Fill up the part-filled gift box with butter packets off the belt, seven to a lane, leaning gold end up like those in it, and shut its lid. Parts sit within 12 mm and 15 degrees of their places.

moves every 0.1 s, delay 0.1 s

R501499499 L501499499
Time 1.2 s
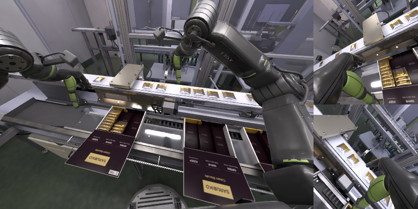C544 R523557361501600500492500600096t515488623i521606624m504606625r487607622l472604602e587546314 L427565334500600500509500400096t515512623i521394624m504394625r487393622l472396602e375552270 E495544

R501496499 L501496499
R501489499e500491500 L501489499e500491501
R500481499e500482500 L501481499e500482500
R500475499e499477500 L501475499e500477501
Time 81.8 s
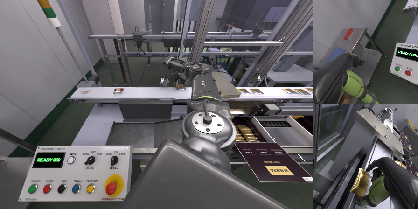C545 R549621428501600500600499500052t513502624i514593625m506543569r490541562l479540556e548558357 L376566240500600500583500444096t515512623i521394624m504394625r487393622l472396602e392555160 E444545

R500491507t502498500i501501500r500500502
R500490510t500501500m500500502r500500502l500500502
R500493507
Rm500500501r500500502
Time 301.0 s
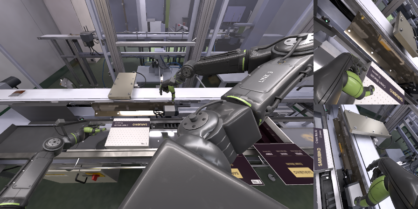C545 R517604376500600491428506569052t515501624i515593625m506543574r490540566l479539559e589525321 L420634339586534537549458424026t515482624i515425625m506457575r490459566l478461559e408591230 E444545

L480483491
L476479489
L473477487
L474478488500501500500
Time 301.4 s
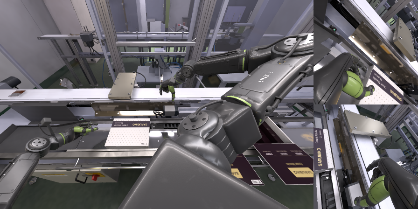C545 R517604376500600491428506569052t515501624i515593625m506543574r490540566l479539559e589525321 L412628336586534538550458424026t515482624i515425625m506457575r490459566l478461559e404588227 E444545

L478481490
L485486492
L492493495e496493498
hold
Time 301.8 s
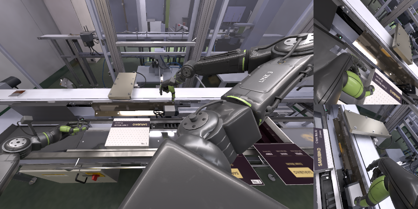C545 R517604376500600491428506569052t515501624i515593625m506543574r490540566l479539559e589525321 L402620332586534537549458424026t515482624i515425625m506457575r490459566l478461559e401584225 E444545

hold
L501498499
hold
hold
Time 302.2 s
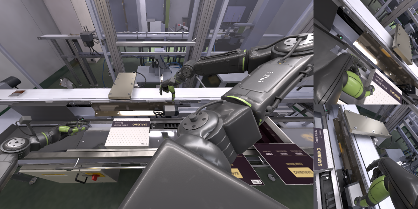C545 R517604376500600491428506569052t515501624i515593625m506543574r490540566l479539559e589525321 L402620331586534537549458424026t515482624i515425625m506457575r490459566l478461559e400583225 E444545

hold
hold
L500499499
hold
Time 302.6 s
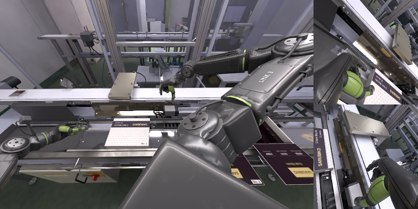C545 R517604376500600491428506569052t515501624i515593625m506543574r490540566l479539559e589525321 L402619331586534537549458424026t515482624i515425625m506457575r490459566l478461559e400583225 E444545

done
